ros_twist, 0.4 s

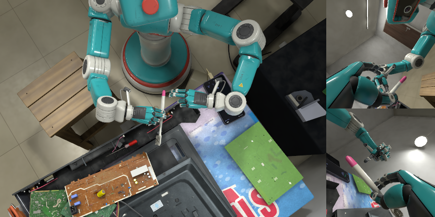R 431 115 135, -5 70 -71, -4 71 70, 8, tips 9 21 82, 16 39 83, 4 40 83, -6 28 39, -14 27 35. L 372 154 172, 4 -71 -71, -5 70 -71, 45, tips 10 -3 82, 16 -58 83, 4 -58 83, -7 -26 44, -14 -26 39. Camera 574 146 1061, -17 -3 -98, -19 98 0

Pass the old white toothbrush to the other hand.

right_twist: {linear: {x: 0.000, y: 0.000, z: 0.000}, angular: {x: 0.00, y: 0.00, z: 0.00}}
right_gripper: {position: 0.000}
right_thumb: {thumb_x: 0.003, thumb_y: 0.001, thumb_z: 0.002}
right_index: {index_x: 0.000, index_y: -0.003, index_z: -0.002}
right_middle: {middle_x: 0.000, middle_y: 0.000, middle_z: 0.000}
right_ring: {ring_x: -0.002, ring_y: 0.000, ring_z: -0.002}
right_little: {little_x: -0.001, little_y: 0.004, little_z: -0.001}
left_twist: {linear: {x: 0.005, y: -0.058, z: -0.056}, angular: {x: 0.00, y: -0.04, z: 0.05}}
left_gripper: {position: 0.031}
left_thumb: {thumb_x: 0.000, thumb_y: -0.020, thumb_z: 0.000}
left_index: {index_x: 0.000, index_y: 0.017, index_z: 0.000}
left_middle: {middle_x: 0.000, middle_y: 0.022, middle_z: 0.000}
left_ring: {ring_x: 0.000, ring_y: 0.000, ring_z: 0.000}
left_little: {little_x: 0.000, little_y: 0.000, little_z: 0.000}
